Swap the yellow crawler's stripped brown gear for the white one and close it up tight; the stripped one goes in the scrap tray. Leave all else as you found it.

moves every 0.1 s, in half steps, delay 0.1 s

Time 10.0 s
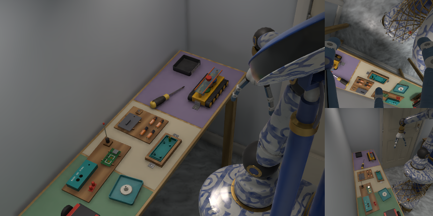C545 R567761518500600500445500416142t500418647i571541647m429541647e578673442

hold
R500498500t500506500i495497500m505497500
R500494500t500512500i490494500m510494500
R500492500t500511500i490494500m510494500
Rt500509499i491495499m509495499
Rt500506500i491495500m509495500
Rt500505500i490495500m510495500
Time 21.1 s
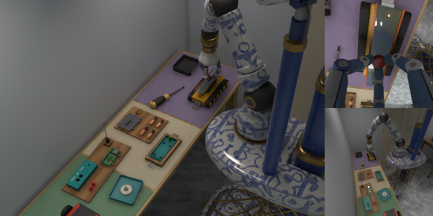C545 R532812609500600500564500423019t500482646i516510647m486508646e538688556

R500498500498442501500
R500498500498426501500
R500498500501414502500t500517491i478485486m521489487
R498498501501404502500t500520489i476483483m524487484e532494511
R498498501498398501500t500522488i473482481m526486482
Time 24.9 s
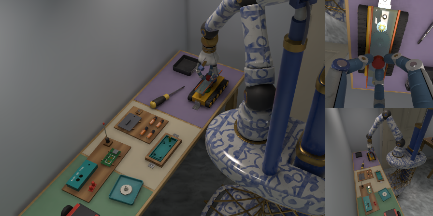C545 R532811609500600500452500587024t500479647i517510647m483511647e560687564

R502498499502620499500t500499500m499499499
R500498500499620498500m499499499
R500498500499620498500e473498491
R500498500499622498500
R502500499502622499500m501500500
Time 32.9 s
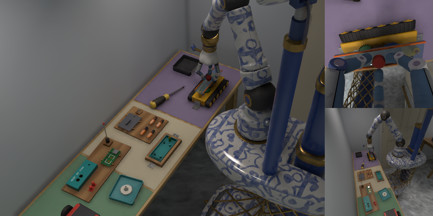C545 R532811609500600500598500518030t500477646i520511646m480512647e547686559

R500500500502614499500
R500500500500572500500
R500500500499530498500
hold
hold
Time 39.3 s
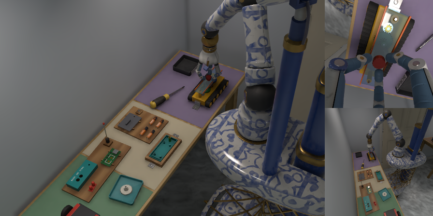C545 R532811609500600500435500576030t500477646i520511647m480512646e563687565

R502500499500622500500
R500498500499622498500
R500500500499620498500
R500500500499622498500
R500500500502620499500
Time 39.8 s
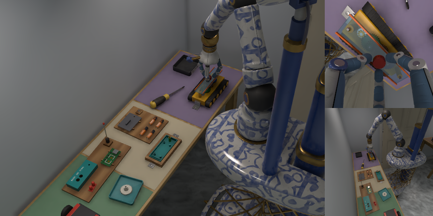C545 R532811609500600500538500593030t500477646i520511647m480512646e555686562

R500500500501618497500e473498491
R502500499499622498500
R502502499500622500500
R500502500502620499500
R500502500501620497500
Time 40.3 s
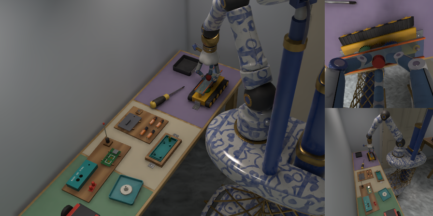C545 R532811609499600500600501510030t500477646i520511647m480512646e548686559

R500500500499612498500
R500500500500572500500
hold
hold
hold
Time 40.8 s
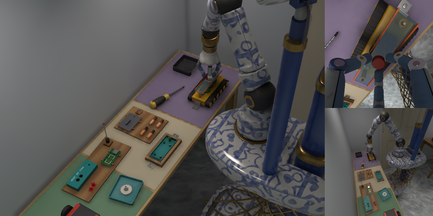C545 R532811609500600500585500448030t500477646i520511647m480512646e541687557

Rt500504500i496498500m504498500
R500498500500496500500
R500500500500490500500t500504500i495498500m504498500
R500500500500484500500t500499500i495498500m504498500
R500500500500468500500i495497500m502499500
R499500498500448500500t500505498i495497497m505497497
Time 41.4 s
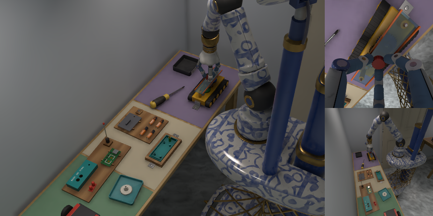C545 R532811609500600500589500454023t500480647i516510647m483510647e542687557

R500500500500418500500t500510497i490494494m510494495
R500500500500394500500i490493494m511495495e535498512
R500498500500382500500t500508497i489492494m511495495
R500498500499380503500t500509496i488490493m512494494
R499498498499380503500t500511495i487489492m513494493
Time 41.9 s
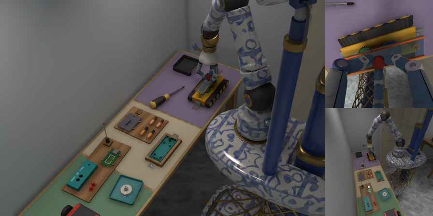C545 R532811609500600500596499528020t500481646i514510647m485508646e548686559

R499498498498380501500i486489491m514493492
R499498498500378500500
R499498498501380502500
R499498498499380503500
R499498498498380501500e539504517
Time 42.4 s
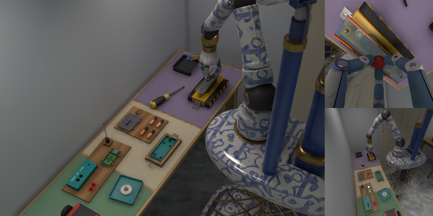C545 R532811609500600500521500598020t500482646i514511646m485509646e555686562

R499498498500380500500
R499498498501380502500
R499498498501378502500
R499498498500380500500i487488492m515494493
R501498497500380500500
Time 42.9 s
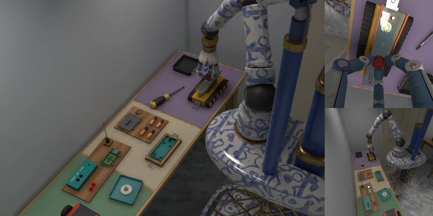C545 R532811609500600500424500564020t500482646i514511646m484508646e564688566

R499498498498382501500
R500498500498380501500e544516517
R500498500501380502500
R501498497501378502500
R499498498500380500500t500511495i487490492m514494493
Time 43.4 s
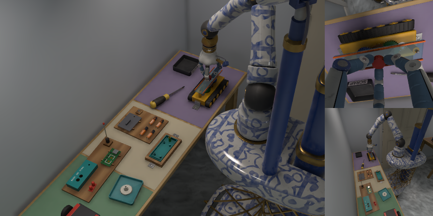C545 R532811609500600500407500463020t500481646i515510647m485509646e574691570

R500498500500380500500
R500498500501380502500e544524517
R500496500501380502500
R500496500501388502500
R500498500500428500500
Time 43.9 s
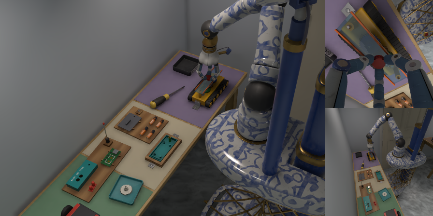C545 R532811609500600500489500401020t500482646i515510647m485509646e584697574

R500498500500472500500
hold
hold
R500498500500506500500t500508496i489492494m510496495
R500498500500514500500t500503499i496497499m504498499
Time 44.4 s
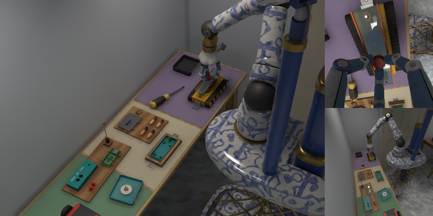C545 R532811609500600500521500402020t500482646i515510647m486509646e587699575

R500498500500532500500t500499500i501500500m499500500
R500498500500554500500t500499500i501501500m499500500
R500498500500582500500t500498499i501501499m498500499
R500498500499604498500t500498499i501502499m498501499e472480487
R500498500499618498500t500497500i502502500m497501500
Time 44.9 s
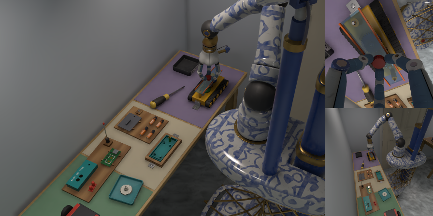C545 R532811609500600500482500402024t500480646i517511647m484511646e583696573

R500498500500622500500m498501500
R500498500500620500500t500499500i502501500m498501500
R502500499499622498500t500500501i502500500
R500500500499622498500m498500501
R500500500500622500500i501499500
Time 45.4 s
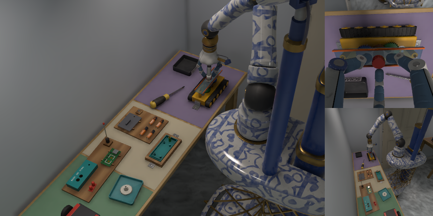C545 R532811609500600500405500468030t500477646i520513647m481512646e573690569

R500498500500620500500e472490489
R502500499499618498500
R500500500499620498500
R500500500500620500500t500499500
R500500500500622500500
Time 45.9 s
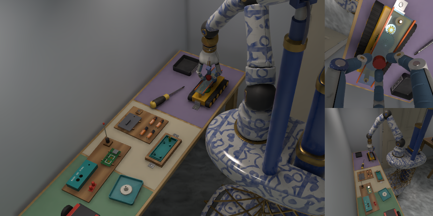C545 R532811609500600500427500569031t500477647i521512647m480512647e564688566

R502500499500622500500
R500498500499620498500
R500500500499622498500
R500500500499622498500e472498489
R500500500501620497500
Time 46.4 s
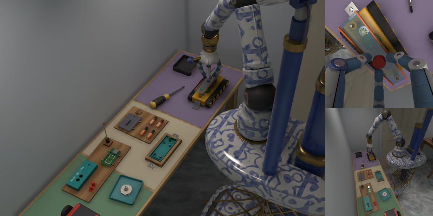C545 R532811609500600500527500596031t500476647i521512647m480512647e555686562

R502500499501620497500
R500500500502620499500
R500500500500622500500
R500502500500620500500
R500502500499622498500e471504492
